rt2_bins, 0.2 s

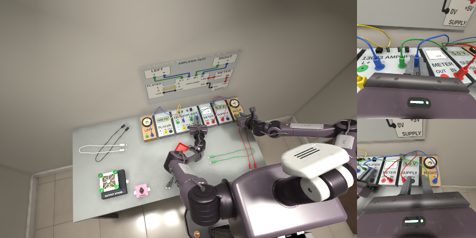R 546 -166 961, 76 11 -64, 15 -99 0, 27. L 620 72 862, 96 -16 -21, -16 -99 0, 11. Base. Camera 42 317 2067, 44 -9 -89, -19 -98 0

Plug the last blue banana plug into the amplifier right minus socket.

0 128 128 128 128 128 128 193 128 128 132 128 128 128 255 128 128 128
